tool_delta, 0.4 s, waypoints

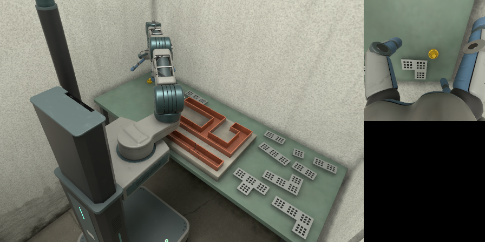R -125 767 1311, 0 100 0, -8 0 100, 141, tips 0 -79 158, 123 0 139, 0 80 158, -124 0 138. Base. Camera 857, 4 66 75, 100 -6 0

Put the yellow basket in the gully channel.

R522522531500500500465t500519500i500500500m500482500r500500500 B500500500
